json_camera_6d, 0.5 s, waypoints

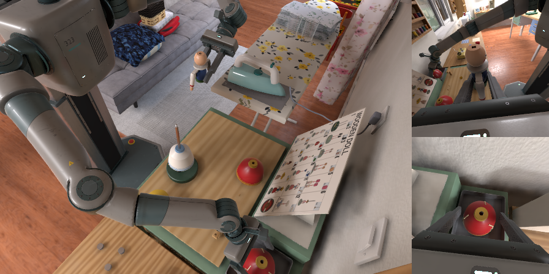R 174 400 763, 47 75 47, -54 66 -51, 114. L -19 -216 870, -48 88 -4, -83 -44 33, 38. Base. Camera 1664, 1 -61 -80
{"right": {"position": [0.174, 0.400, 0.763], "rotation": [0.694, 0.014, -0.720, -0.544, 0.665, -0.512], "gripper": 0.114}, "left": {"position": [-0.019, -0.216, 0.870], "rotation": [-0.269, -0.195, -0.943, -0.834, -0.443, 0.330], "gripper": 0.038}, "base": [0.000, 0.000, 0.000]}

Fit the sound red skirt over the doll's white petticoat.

{"right": {"position": [0.120, 0.298, 0.722], "rotation": [0.718, -0.023, -0.696, -0.493, 0.689, -0.531], "gripper": 0.114}, "left": {"position": [-0.019, -0.216, 0.870], "rotation": [-0.269, -0.195, -0.943, -0.834, -0.443, 0.330], "gripper": 0.029}, "base": [0.000, 0.000, 0.000]}
